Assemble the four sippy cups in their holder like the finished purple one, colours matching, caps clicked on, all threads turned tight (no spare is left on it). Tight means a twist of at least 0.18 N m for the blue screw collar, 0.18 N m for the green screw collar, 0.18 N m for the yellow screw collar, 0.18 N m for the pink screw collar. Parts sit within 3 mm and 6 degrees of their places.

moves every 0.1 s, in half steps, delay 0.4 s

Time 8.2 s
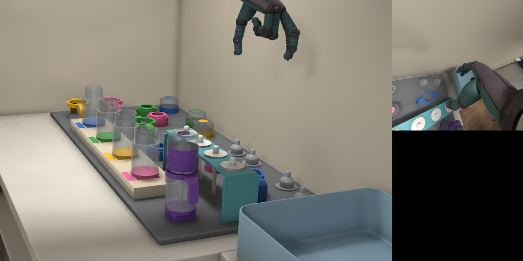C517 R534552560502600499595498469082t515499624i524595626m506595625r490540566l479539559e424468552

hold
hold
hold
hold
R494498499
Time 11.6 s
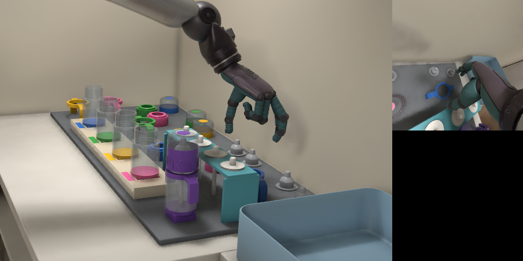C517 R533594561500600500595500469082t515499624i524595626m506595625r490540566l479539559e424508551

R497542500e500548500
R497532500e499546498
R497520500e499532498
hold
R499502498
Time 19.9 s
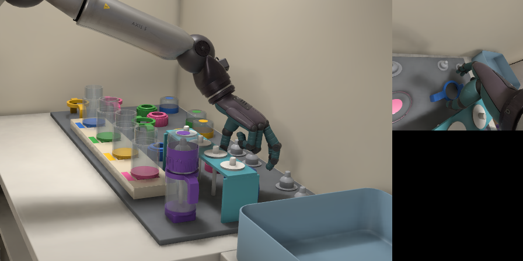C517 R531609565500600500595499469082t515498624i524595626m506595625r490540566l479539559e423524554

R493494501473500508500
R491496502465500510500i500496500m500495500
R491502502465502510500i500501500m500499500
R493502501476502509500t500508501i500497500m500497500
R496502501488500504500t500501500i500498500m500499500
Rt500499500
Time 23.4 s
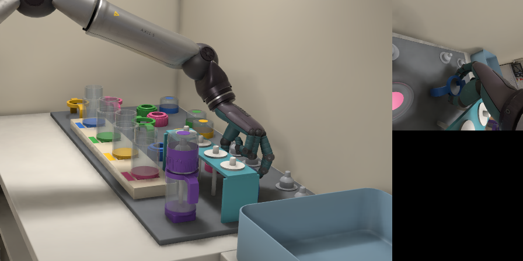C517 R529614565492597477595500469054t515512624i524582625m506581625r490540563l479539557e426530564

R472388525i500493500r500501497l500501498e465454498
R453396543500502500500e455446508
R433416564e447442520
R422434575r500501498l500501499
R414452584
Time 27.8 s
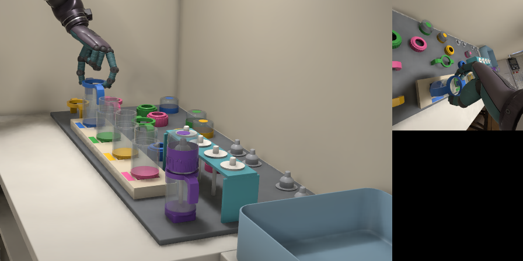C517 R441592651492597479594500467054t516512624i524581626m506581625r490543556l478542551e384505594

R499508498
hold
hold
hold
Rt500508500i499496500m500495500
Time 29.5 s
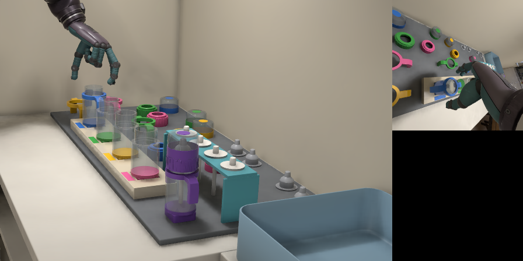C517 R439588655493598483598504482083t515498624i524595626m507596625r490541561l478540555e383503591

R464530570514456499500
R464534570514456499500r500500502
R466540566513456497500
R473552555512462498500
R479562538510468497500
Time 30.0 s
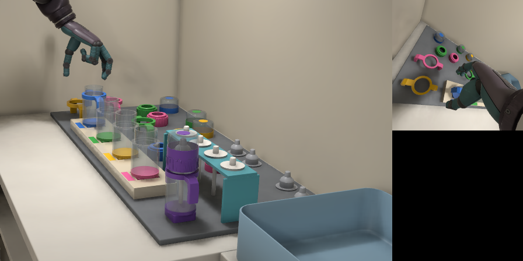C517 R431591672497600491598505517083t515498624i524595626m507595625r491540564l479539559e383503591

R488562520
R495552507504492499500
R497532500
hold
hold
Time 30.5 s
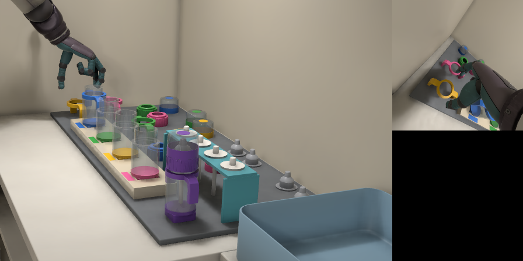C517 R425603686500600499589501546083t515498624i524595626m507595625r491540566l479539559e385506595

R500496497500500500500
hold
hold
R497512497t500505500i500497500m500495500
R497524497
R497530497i500497500m500495500
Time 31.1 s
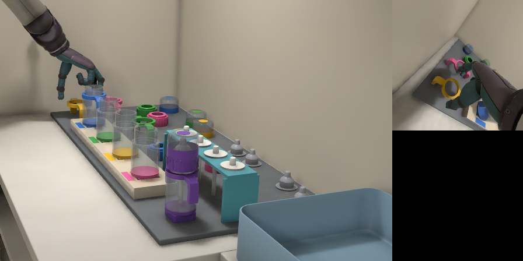C517 R425609686500600500588500547083t515498624i524595626m507595625r491540566l479539559e385508598

R499526498t499504500i500497500m500495500e509512511
R499516498t499505500i500497500m500495500
Ri500497500m500495500
R499500496t500504500i500497500m500495500
Rt500504500i500497500m500495500
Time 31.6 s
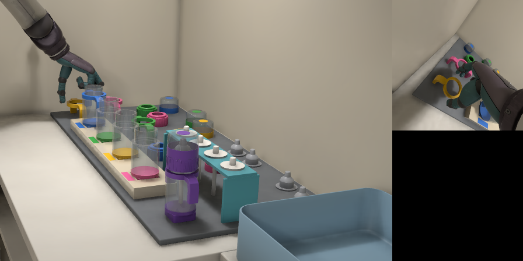C517 R425612686500600500588500547074t516503624i524593626m506591625r491540566l479539559e385510599

Rt500504500i500497500m500495500
R499494498t500504500i500497500m500495500
R499476498t500504500i500497500m500495500
R499450498t500499500i500496500m500500499
R500418497i500496500
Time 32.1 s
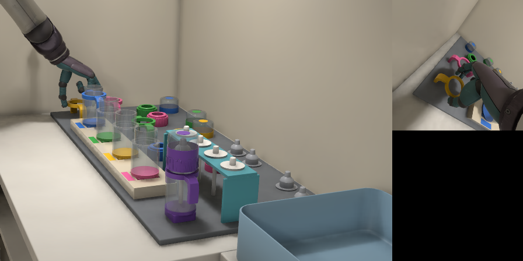C517 R425614686500600500588500547063t515508624i524588626m506583626r491540566l479539559e386511600

R502394496i500496500m500501500
R504380486i500496500
R509380472i500495500
R521394447i500495500
R534412424i500495500
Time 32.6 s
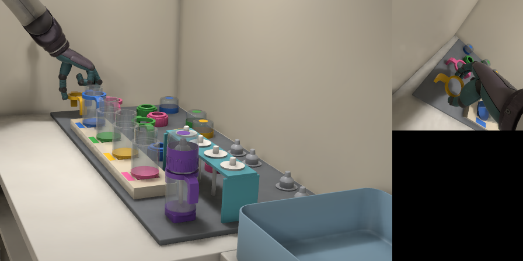C517 R425607686500600500588500547058t515509625i524583626m506581625r491540566l479539559e385508597

R542434405i500494500
R547452393i500494500
R548468387i500494500e479472419
R550480383i500494500
R551490382i500493500
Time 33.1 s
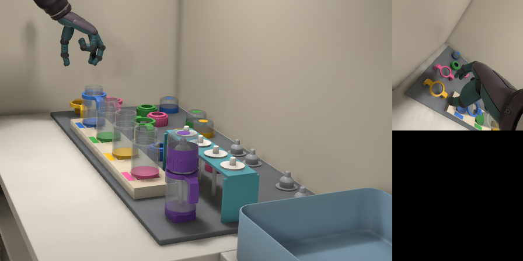C517 R429583678500600500588500547055t515509625i524576626m506582626r491540566l479539559e382499583

R551496382i500493500
R550498383i500493500
R551500382i500493500
R551500382i500493500
R551500382i500493500
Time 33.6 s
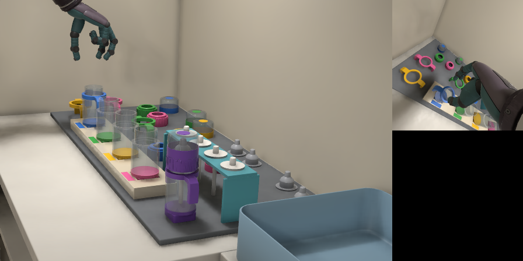C517 R440576654500600500588500547051t515509625i524567626m506582626r491540566l479539559e376492565

R551500382i500493500
R551500382t500505500i499497499m500498500
R551500382t500511500i499496498m500494499r499500499l500500499
R550504383t500507500i500497499r500500501l500500501
R544510392t500507500m500495500
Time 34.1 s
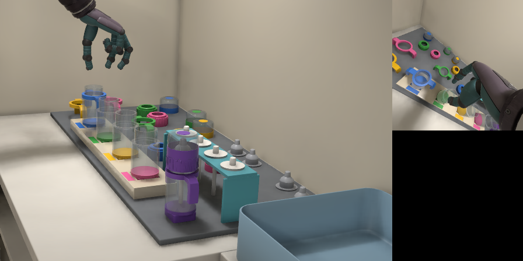C517 R452576627500600500588500547045t515509625i524556626m506582626r491540566l479539559e369490556

R539520407t500506500m500495501r500500501l500500501
R527540437t500506500m500496500
R514556466t500506500m500495500
R504560486t500507500m500494500
R499550496t500506500m500495500
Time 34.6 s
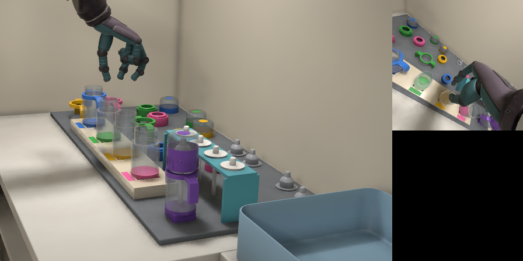C517 R463577602500600500588500547031t515517625i524551625m506576625r490540566l479539560e368490550

R499530498t500506500m500495500
R497514500t500506500m500494500
Rt500506500
Rt500506500m500494500
Rt500506500m500494500
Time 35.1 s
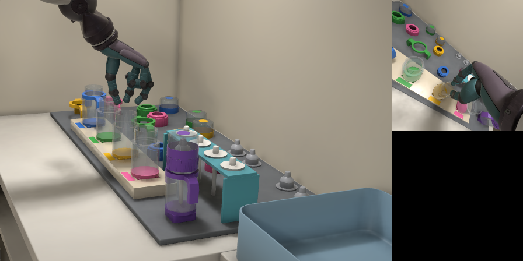C517 R467588593500600500588500547017t515527625i524550625m506568626r490540566l478539560e374491548

Rt500506500m500494500
Rt500496500i500509501m500503500
Rt500482500i501522501m500517500
Rt500470500i501534501m500529500
Rt500470500i500533500m500529500
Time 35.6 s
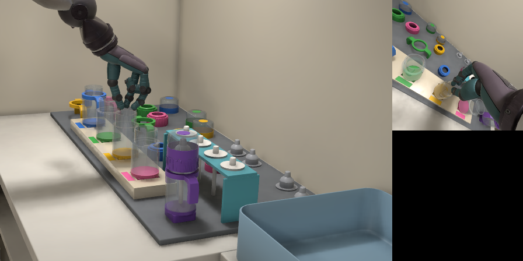C517 R467590593500600500588500547005t515535625i524550625m506560626r490540566l478539560e375491548

Ri499523499m500519499
Rt500490499
hold
hold
hold
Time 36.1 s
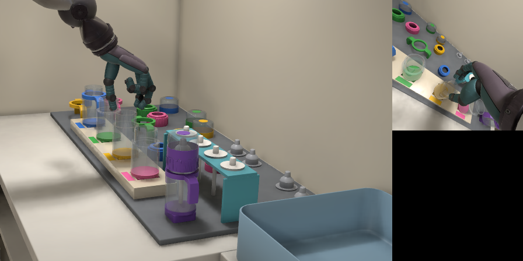C517 R467590593500600500588500547055t515512625i525581627m506583626r490540566l478539560e375491548

hold
R499494498
R499478498
R499460498
R499452498
R497456497e481494495
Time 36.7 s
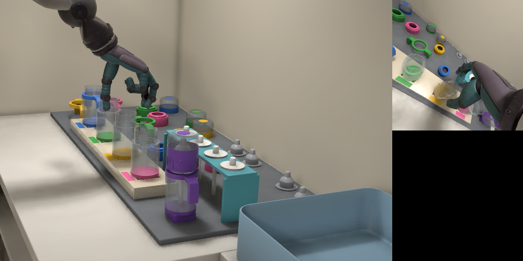C517 R467590593500600500588500547075t515502624i524592626m506592625r490540566l478539560e375491548

R499472498
R499486498
hold
hold
hold
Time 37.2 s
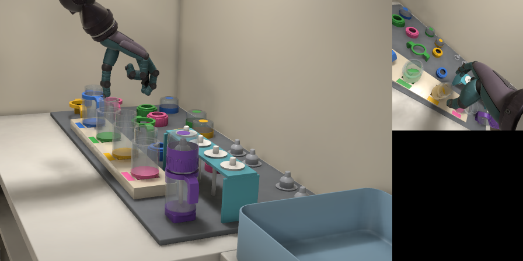C517 R467582593500600500588500547075t515502624i524592626m506592625r490540566l478539560e371490548

R489502519500496500500t500496500i500503500m500504500
R478504543500492500500
R464508573500488500500m500503500
R456508592500486500500
R451510606500484500500
R449510613500482500500
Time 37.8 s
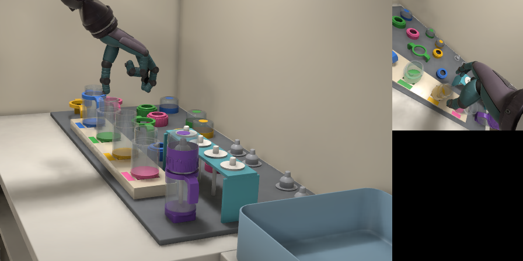C517 R466581595500600500587500548078t515500624i524593626m506594625r490540566l478539560e371490548

R448512614502482499500
R448512614502482499500
R446512612501482502500
R448512614501482502500
R448512614500482500500
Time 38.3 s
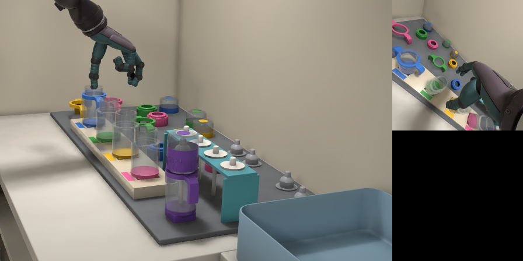C517 R456583617500600499581500559082t515498624i524595626m506595625r490540566l478539560e372490552

R446512612502484499500
R446512612502482499500
R448514611500482500500
R450520610500482500500
R450526610500482500500e533530563
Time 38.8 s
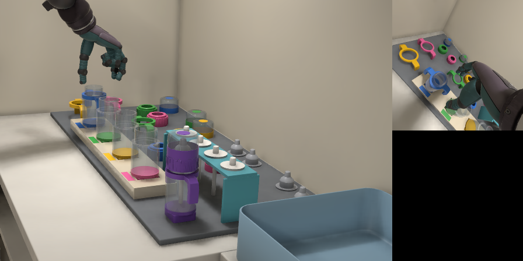C517 R445586644500600499572501569082t515498624i524595626m506595625r490540566l478539560e378492560

R450538604503482500500
R455550598503484500500
R463564578502484499500
R471572559502486499500
R482566532502488499500
